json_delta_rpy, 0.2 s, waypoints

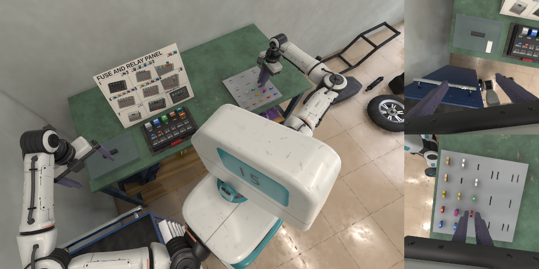R 359 -599 894, 3 10 -99, 95 -32 0, 17. L 468 283 1116, 0 0 -100, 0 -100 0, 128. Base. Camera 25 133 1822, 34 -27 -90, -71 -70 -5

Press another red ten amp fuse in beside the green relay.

{"right": {"position": {"x": 0.2, "y": 0.3, "z": 0.2}, "rotation": {"roll": 0.4, "pitch": 0.2, "yaw": -0.1}}, "left": {"position": {"x": 0.2, "y": -0.1, "z": -0.3}}, "base": {"forward": 0.0, "left": 0.1, "turn_left": 0.0}}
